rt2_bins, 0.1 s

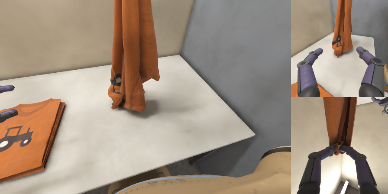R 461 -124 1390, 49 84 -22, -86 51 1, 1, tips 0 -12 144, 0 5 143. L 370 250 1080, 41 -90 -17, -91 -41 1, 90, tips 0 53 146, 0 -53 147. Base. Head -18 49. Camera 104 -23 1289, 63 -20 -75, -30 -95 0

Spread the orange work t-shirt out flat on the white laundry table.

0 128 129 129 128 128 128 255 128 128 128 128 128 128 128 129 128 128 128 127 73 128 128 128 128 128 128 128 128 128 128 128
